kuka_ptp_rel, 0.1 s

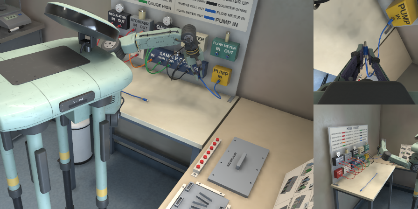R joints -52 110 69 98 -99 -89 -112, 780 -34 206, 37 -9 -92, 80 -48 37, 12. Torso joints 616. Base. Camera -461 -924 984, 62 57 -54, 71 -70 8

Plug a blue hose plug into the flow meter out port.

PTP_REL {A1 0.94, A2 -0.60, A3 -0.41, A4 -1.73, A5 0.02, A6 1.38, A7 4.40}
GRIP(0.0)
